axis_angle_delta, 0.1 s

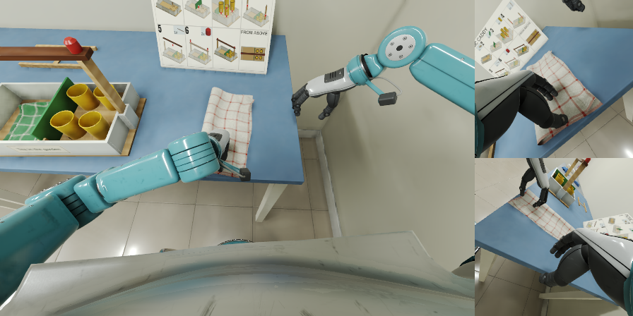R 492 -240 82, 0 0 -100, 35 94 0, 51, tips 15 14 125, 21 79 126, 4 79 125. L 396 17 26, 0 0 -100, -98 19 0, 46, tips 15 -16 124, 21 -77 126, 4 -77 125. Base. Camera 146 -5 488, 47 -4 -88, -8 -100 0

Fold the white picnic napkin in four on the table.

right position: 0.0 0.0 0.0; gripper: 5.0; thumb: 0.0 0.0 0.0; index: 0.0 0.0 0.0; middle: 0.0 0.0 0.0
left position: 0.1 0.0 -0.6; gripper: 4.6; thumb: 0.0 0.0 0.0; index: 0.0 0.0 0.0; middle: 0.0 0.0 0.0
base: 0.0 0.0 0.0
